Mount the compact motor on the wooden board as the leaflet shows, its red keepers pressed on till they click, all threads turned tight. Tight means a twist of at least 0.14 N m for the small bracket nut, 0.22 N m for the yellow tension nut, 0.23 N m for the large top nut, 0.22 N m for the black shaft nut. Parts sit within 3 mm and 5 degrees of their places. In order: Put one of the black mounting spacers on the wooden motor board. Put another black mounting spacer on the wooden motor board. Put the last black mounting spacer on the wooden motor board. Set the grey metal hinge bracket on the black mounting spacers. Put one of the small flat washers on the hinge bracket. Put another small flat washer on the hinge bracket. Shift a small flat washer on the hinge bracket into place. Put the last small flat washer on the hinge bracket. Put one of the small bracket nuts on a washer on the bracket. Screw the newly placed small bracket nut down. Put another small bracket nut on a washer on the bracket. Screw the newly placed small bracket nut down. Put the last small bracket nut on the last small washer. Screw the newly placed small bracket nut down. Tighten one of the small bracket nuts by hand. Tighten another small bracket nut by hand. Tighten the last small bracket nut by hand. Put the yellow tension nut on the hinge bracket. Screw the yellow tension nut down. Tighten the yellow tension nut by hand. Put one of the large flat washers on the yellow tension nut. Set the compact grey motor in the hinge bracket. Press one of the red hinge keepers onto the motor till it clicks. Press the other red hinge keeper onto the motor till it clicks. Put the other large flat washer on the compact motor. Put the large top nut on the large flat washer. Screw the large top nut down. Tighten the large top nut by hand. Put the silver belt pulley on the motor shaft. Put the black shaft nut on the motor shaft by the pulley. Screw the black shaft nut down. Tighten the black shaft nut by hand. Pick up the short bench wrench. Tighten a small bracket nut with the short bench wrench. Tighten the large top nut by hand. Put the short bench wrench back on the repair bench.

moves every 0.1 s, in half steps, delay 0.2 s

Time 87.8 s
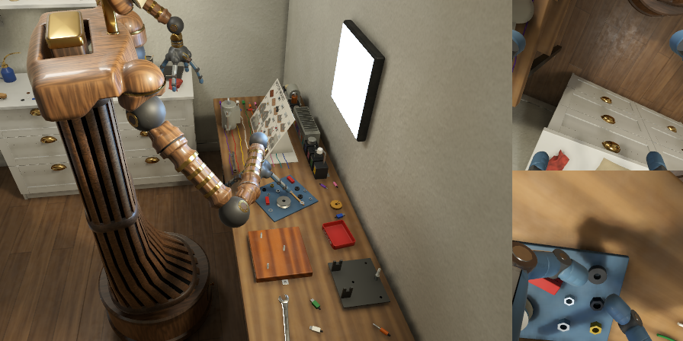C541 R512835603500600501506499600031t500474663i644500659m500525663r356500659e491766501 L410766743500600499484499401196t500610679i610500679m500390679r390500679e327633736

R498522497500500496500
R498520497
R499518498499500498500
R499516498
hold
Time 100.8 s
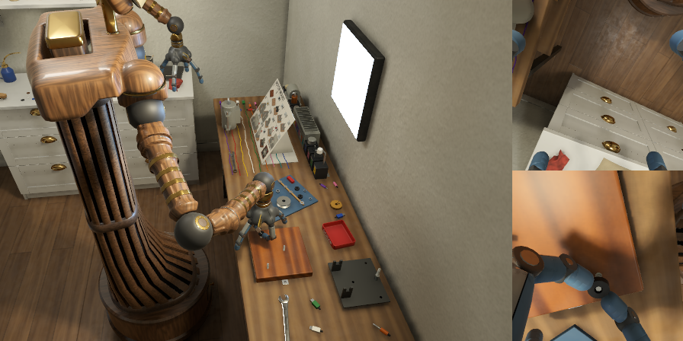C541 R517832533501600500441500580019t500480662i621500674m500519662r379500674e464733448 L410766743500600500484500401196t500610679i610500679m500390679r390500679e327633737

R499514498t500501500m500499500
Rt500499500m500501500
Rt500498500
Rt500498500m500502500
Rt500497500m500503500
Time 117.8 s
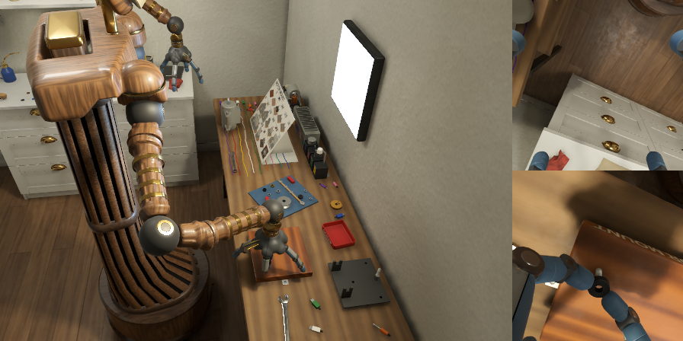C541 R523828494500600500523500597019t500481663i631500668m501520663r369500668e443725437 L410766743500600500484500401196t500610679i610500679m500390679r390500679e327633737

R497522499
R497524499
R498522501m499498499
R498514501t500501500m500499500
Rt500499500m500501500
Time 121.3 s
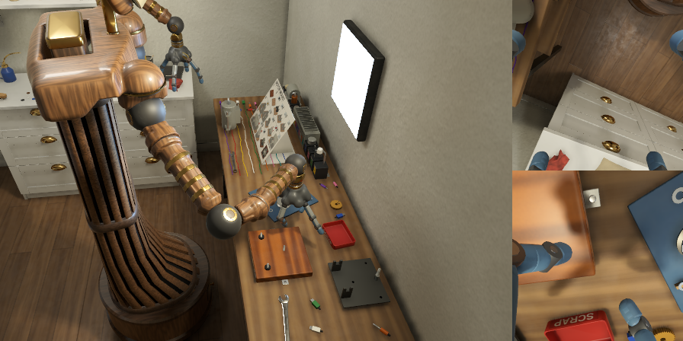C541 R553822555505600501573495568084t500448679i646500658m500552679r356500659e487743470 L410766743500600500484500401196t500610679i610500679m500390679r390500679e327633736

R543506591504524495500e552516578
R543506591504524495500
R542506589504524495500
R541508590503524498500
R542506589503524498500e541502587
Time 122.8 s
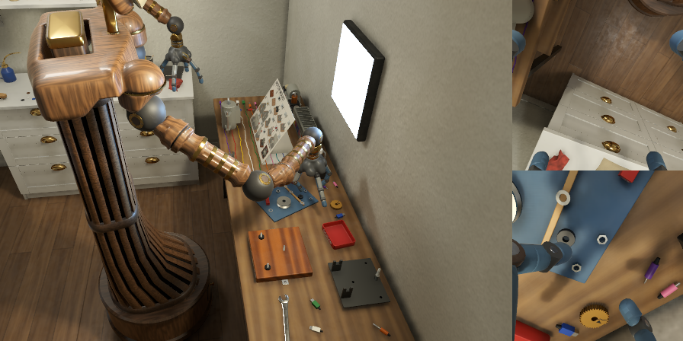C541 R576826604511599503595489528084t500448679i646500658m500552679r356500659e510748515 L410766743500600499484500401196t500610679i610500679m500390679r390500679e326633736

R500498496
hold
hold
hold
R498512497
R500524496
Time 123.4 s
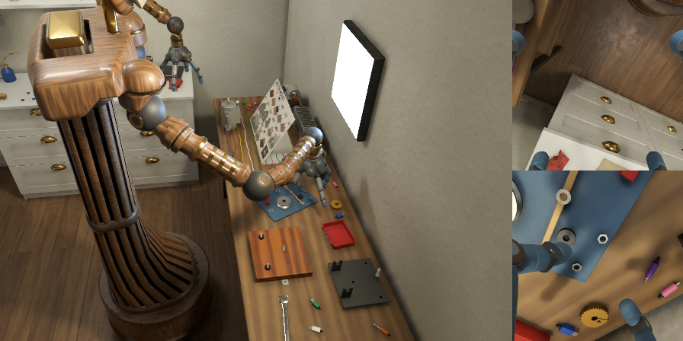C541 R576826603511599503595489528084t500448679i646500658m500552679r356500659e510748515 L410766743500600499484499401196t500610679i610500679m500390679r390500679e326633736

R500528496
R500524496e501504509
R499522498
R502516499
R509508504
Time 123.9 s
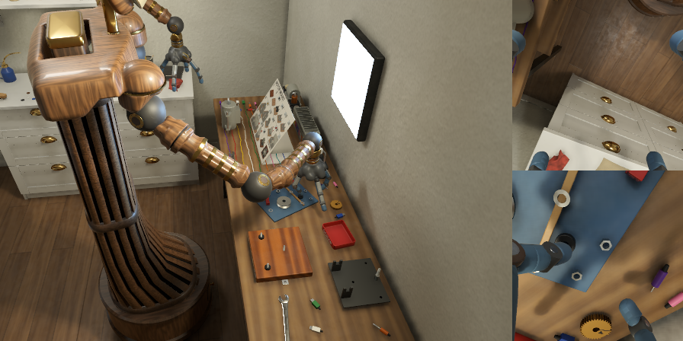C541 R576833603511599503595489528084t500448679i646500658m500552679r356500659e509750516 L410766743500600499484499401196t500610679i610500679m500390679r390500679e326633736

R520502509
R525502515
R528502518t500500501
R526502517
R523500514
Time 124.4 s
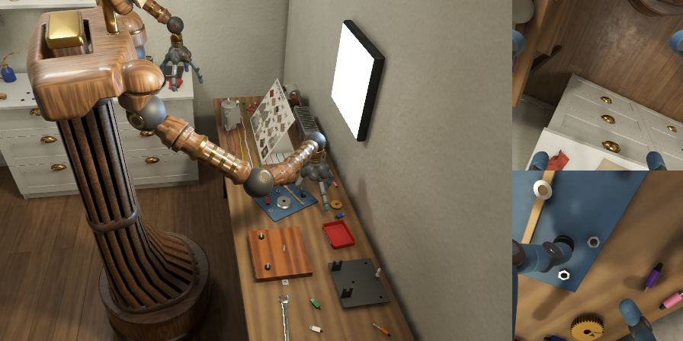C541 R581833606510600503595490528084t500448678i646500658m500552679r356500659e512749522 L410766743500600500484500401196t500610679i610500679m500390679r390500679e327633736

R514492508
R504480500
R498474497e507486496
R498474497
R499484498
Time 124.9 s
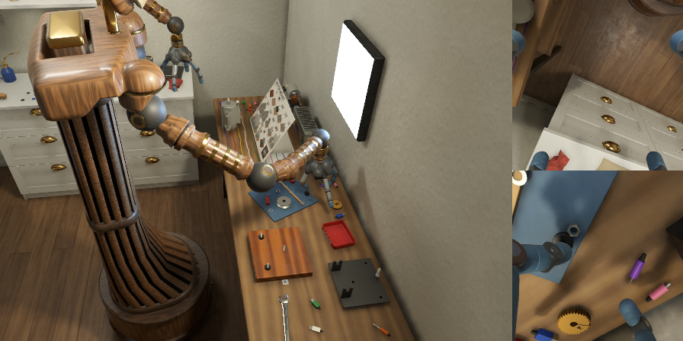C541 R585830609510599503595489528084t500448679i646500658m500552679r356500659e513746525 L410766743500600499484499401196t500610679i610500679m500390679r390500679e326633736

hold
hold
hold
R491498494501506502500t500504499m500498500r498500498
R480498491500512504500t500509495m500492498
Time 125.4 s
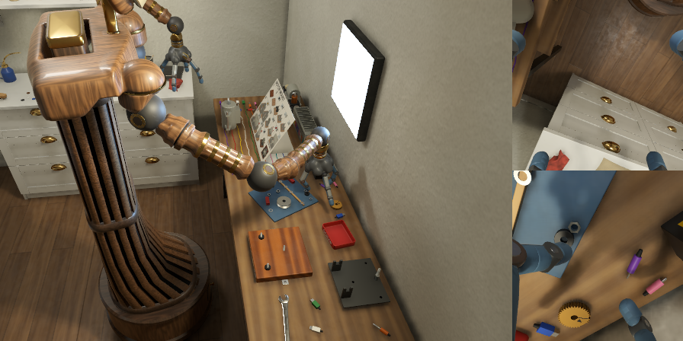C541 R585829609511599503595489528084t500448679i646500658m500552679r356500659e514745524 L410767743500600499484499401196t500610679i610500679m500390679r390500679e326633736

R468500486500518504500t500513490m500489493
R459500483500526507500t500510490m500490492
R451502481501532509500t500511489m500489488
R451504481501532509500t500511493m500488490e485520483
R463512485498530508500m500489494e490516495
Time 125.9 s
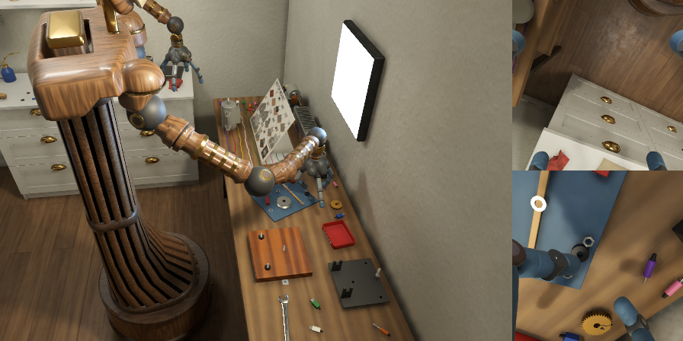C541 R576829605506600502600494508054t500464667i646500658m500538669r357500660e510750520 L410766743500600499484499401196t500610679i610500679m500390679r390500679e326633736

R478522490498526508500m500492498e494514509
R488524496500520507500
R498518497500514504500t500500501m500499499
Rt500499498i498500502m500489493r499500499
Rt500502500i500500499m500499500r496500497
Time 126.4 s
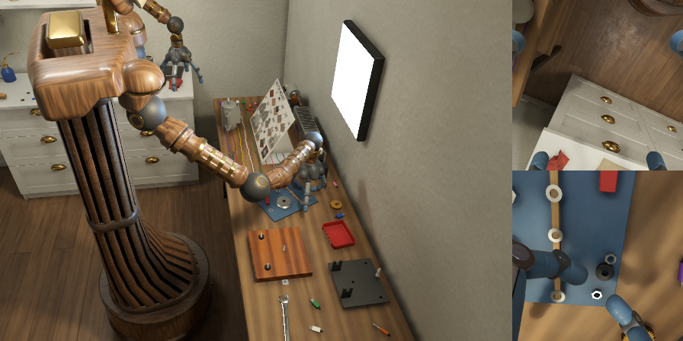C541 R570834603500600500599500486035t500472663i646500658m500527663r357500660e508754520 L410766743500600499484499401196t500610679i610500679m500390679r390500679e326633736

R498498497t500502500
Ri502500498r497500497
R499502498i503500497r499500499
R504510502i503500497
R508520505i505500496
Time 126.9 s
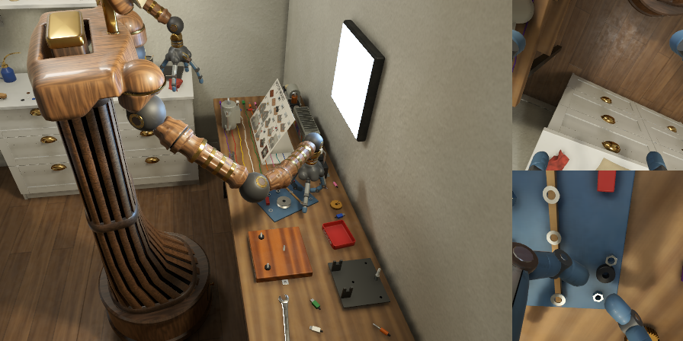C541 R570834603500600500599500485031t500474663i642500661m500525663r354500657e507754520 L410766743500600500484500401196t500610679i610500679m500390679r390500679e326633736

R507522503499500498500i505500496
R504522502
R501520502
R499518498500500500500
hold
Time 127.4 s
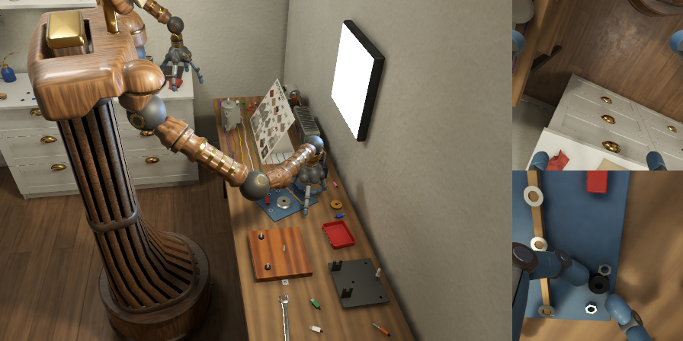C541 R572840605500600500599500485031t500474663i646500658m500525663r354500657e507756524 L410767743500600499484499401196t500610679i610500679m500390679r390500679e326633736

R498504497
Rt500502500m500498500
Rt500504500m500496500
hold
Rt500504501m500496501
Rt500504501m500496501
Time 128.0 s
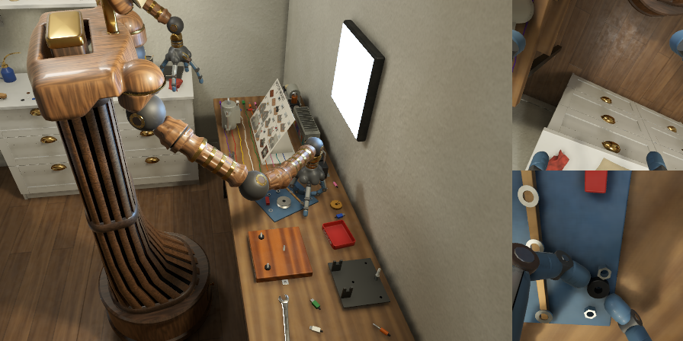C541 R572841605500600500599500485025t500478662i646500657m500522662r354500657e507756524 L410767743500600499484499401196t500610679i610500679m500390679r390500679e327633736

Rt500504501m500496501
Rt500500499i498500501m500499499r501500501
Rt500501498i495500505m500496497r507500506
Ri492500506
Rt500503499i492500506m500495498r508500506
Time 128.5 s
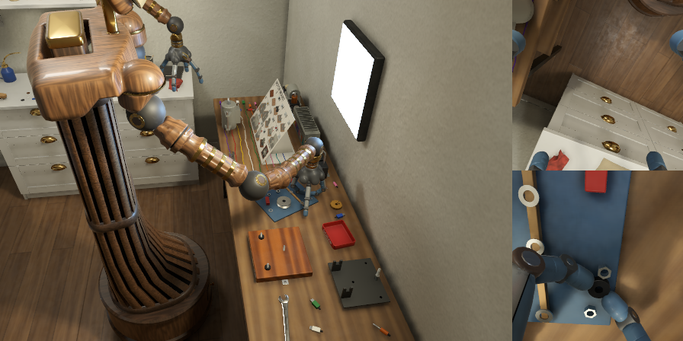C541 R572841605500600500599500485020t500480662i645500659m500520662r355500658e507756524 L410766743500600499484499401196t500610679i610500679m500390679r390500679e327633736

Ri492500506r508500506
Ri492500506r508500506
Ri492500505m500496498r508500505
Ri492500505r508500505
R497494499i492500505r508500505
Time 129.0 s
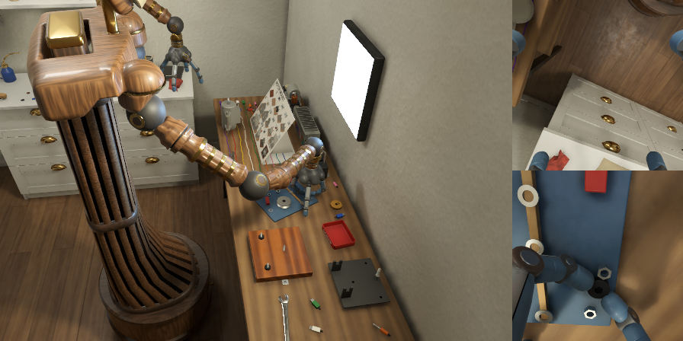C541 R572841605500600500599500485019t500481662i633500668m500519662r367500668e507756524 L410766743500600499484499401196t500610679i610500679m500390679r390500679e326633736

R497486499i493500504r508500504
R498478497
R498470497e510484497
R498458497500498500500
R497450490
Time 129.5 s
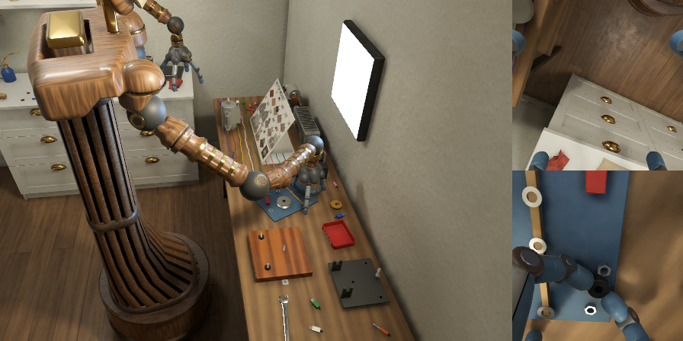C541 R571838605500600500599500485019t500481662i623500674m500519662r379500674e508755523 L410766743500600499484499401196t500610679i610500679m500390679r390500679e326633736

R487460459500496500500i499500501
R473474425500492500500e480502428
R466486401501492502500e468508412
R463490396501492502500e459510413
R462492395499492503500e454508416
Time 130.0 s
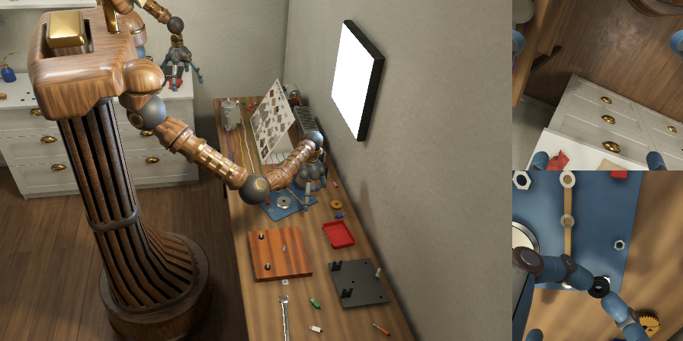C541 R568828594501600500599499490019t500481662i622500674m500519662r379500674e504754507 L410767743500600499484499401196t500610679i610500679m500390679r390500679e326633736

R462494395498492501500e452504417
R463494396498492501500e449502419
R463494396499492503500e446500423
R462494395499492503500e443496425
R462494395499492503500e442492428
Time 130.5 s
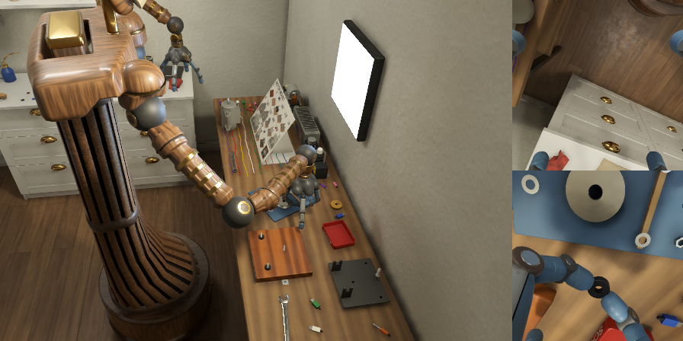C541 R558826566501600500600499498019t500481662i621500675m500519662r379500674e489756483 L410766743500600499484499401196t500610679i610500679m500390679r390500679e326633736

R463492396499492503500e440488431
R463492396498492501500e436486433
R463492396498492501500e436484436
R464492398499492503500e436482441
R466494406499494503500e441482449
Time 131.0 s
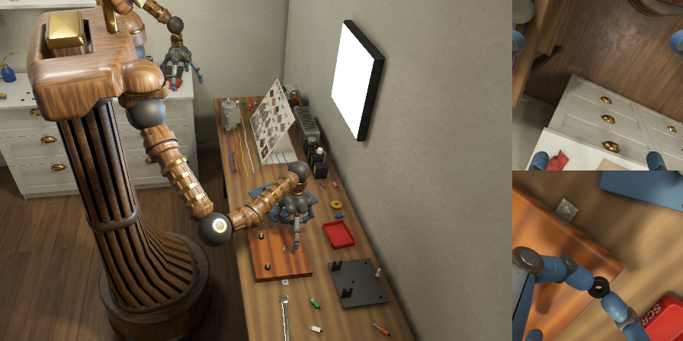C541 R549825540501600500600499505019t500481662i621500675m500519662r379500674e474754467 L410766743500600500484500401196t500610679i610500679m500390679r390500679e327633736

R471494417498494501500e446482458
R477494439e461486470
R485496460500498500500e477490481
R493498481
R496498493
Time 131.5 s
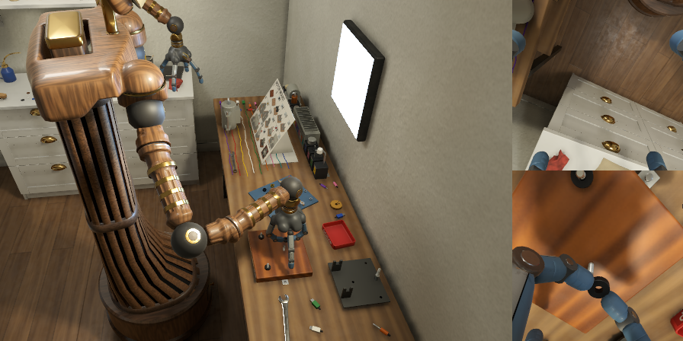C541 R540823516500600500599500511019t500481662i621500675m500519662r379500674e457749453 L410766743500600500484500401196t500610679i610500679m500390679r390500679e327634736

R497498499498500501500
hold
R498502501
R499514503
R499524505501500502500
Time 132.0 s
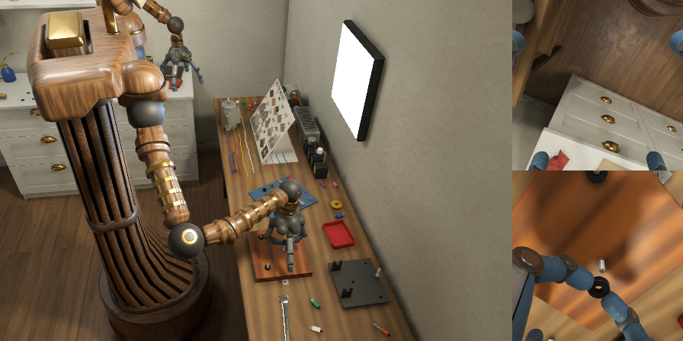C541 R540823515500600499599500511019t500481662i621500675m500519662r379500674e457749452 L410766743500600500484500401196t500610679i610500679m500390679r390500679e327634736

R499524505
R500518504
R499514503
R497512499
R497516499
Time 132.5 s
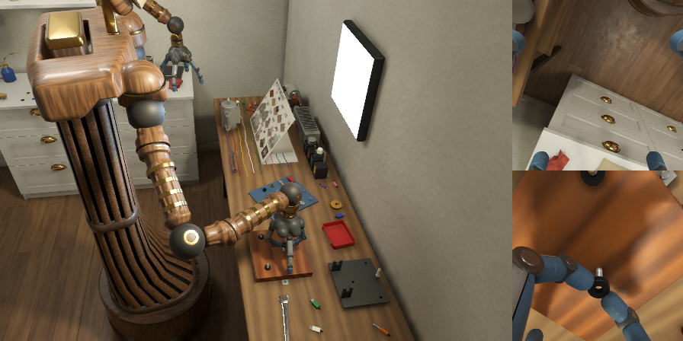C541 R540829516499600500599501511019t500481662i621500675m500519662r379500674e457751454 L410766743500600500484500401196t500610679i610500679m500390679r390500679e327633736

R497522499
R497526499
R499524498m500497499
R497518499t500501500m500499500
Rt500499500m500501500
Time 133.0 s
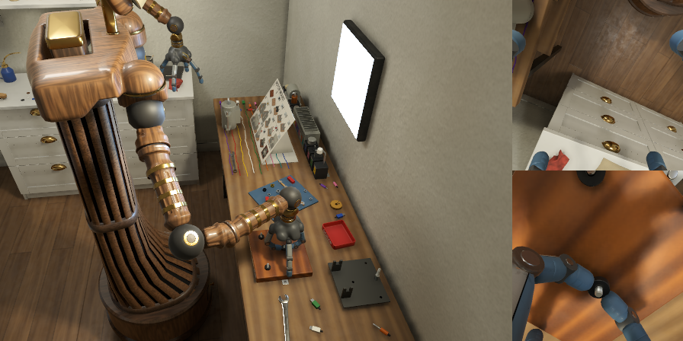C541 R540834516499600500599501511019t500481662i623500674m500519662r377500673e456754455 L410766743500600500484500401196t500610679i610500679m500390679r390500679e327633736

Rt500498500m500501499
Rt500498499i494500503m500502499
Rt500497500m500503500
Rt500496500m500504500r506500503
Rt500497500r507500504
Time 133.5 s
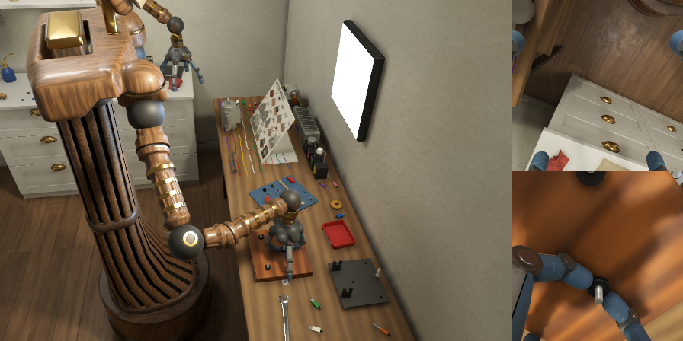C541 R540836516499600500599501511023t500478662i629500670m500521662r374500671e456754456 L410766743500600500484500401196t500610679i610500679m500390679r390500679e327634736

Ri489500506r508500504
Ri488500507r509500505
Ri487501508r510500505
Ri486501508r511500506
Rr512500506
Rr513500507
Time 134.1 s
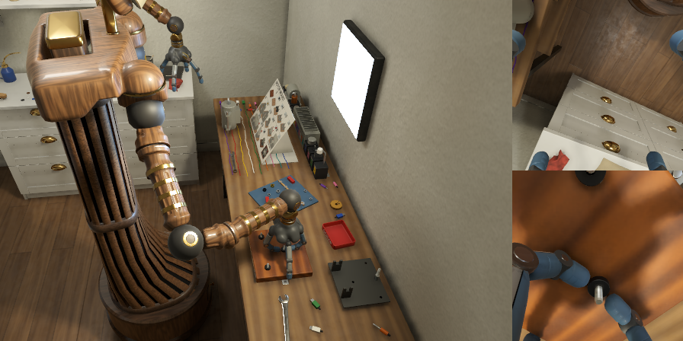C541 R540836516499600500599501511030t500475662i629500670m500525662r374500671e456754456 L410766743500600500484500401196t500610679i610500679m500390679r390500679e327634736

Ri485500508r514500507
R499500498499498498500t500497500i489500506m500503500r508500504
R499488491499494498500t500491501i499500500m500509501r502501501
R502474480498488501500t500489506i503500498m500514509r496501497
R505454469498478501500t500485514i506500496m500516515r491501495e509456476
R509442462499470498500t500484514i514500490m500518514r482500488e510446470
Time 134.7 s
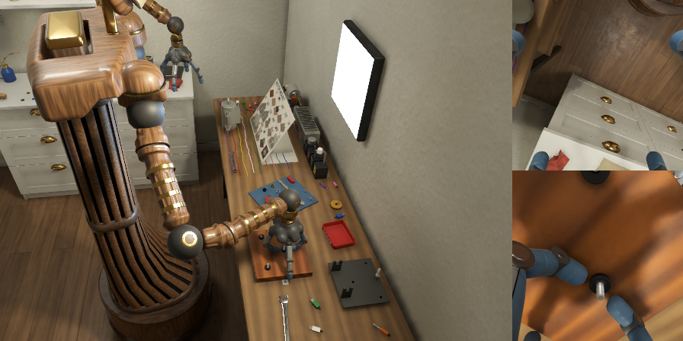C541 R540833514499600500599501516046t500467664i628500671m500533665r375500672e456752454 L410766743500600500484500401196t500610679i610500679m500390679r390500679e327634736

R519442463500466500500t500483509i514500489m500518508r484500489
R529450471500464500500t500484503i511500491m500518503r489500491
R538458474500464500500t500483500m500518501
R543468474500464500500t500481500m500518500r498500498
R545474475500462500500t500481500m500518500
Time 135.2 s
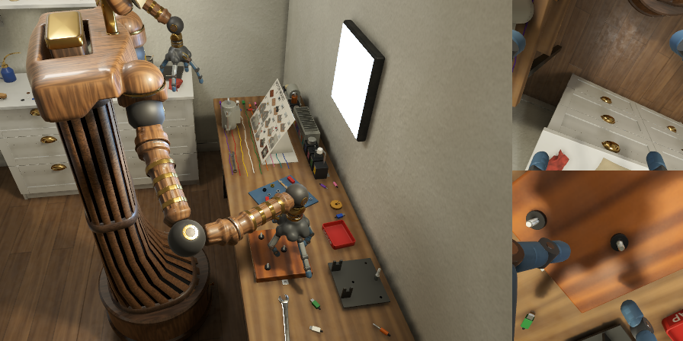C541 R547819505500600500589500546100t500440679i645500659m500561679r356500659e460739448 L410766743500600500484500401196t500610679i610500679m500390679r390500679e327634736

R544478473500464500500t500481500m500518500
R543480474500464500500t500482500m500518500
R543482474499464498500t500482500m500518499e533466504
R543484474499464498500t500482500m500518499e531466505
R543484474499464498500t500484500m500518500
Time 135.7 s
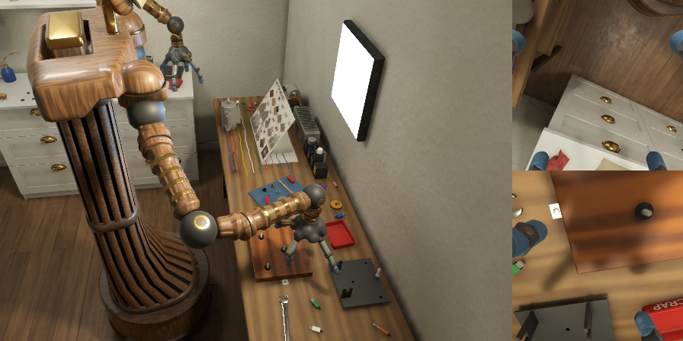C541 R558814499499600500569501572153t500413679i645500658m500586680r354500658e467732449 L410766743500600500484500401196t500610679i610500679m500390679r390500679e327633736

R541486475499462498500t500489500m500515500
R540486473500462500500t500491500
R540488473500464500500t500496500
R538492474501464497500
R540494473501464497500
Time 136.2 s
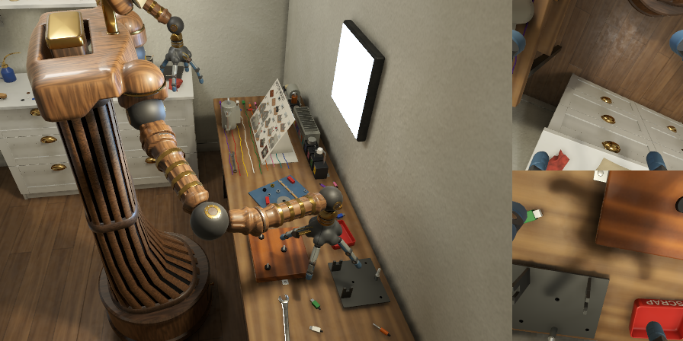C541 R570810492499600500539501592195t500390679i645500658m500609679r354500658e476724451 L410766743500600500484500401196t500610679i610500679m500390679r390500679e327633736

R539496472499464498500e531482516
R540502473499464498500
R540506473499464498500
R536508478499466498500
R532506480499470498500
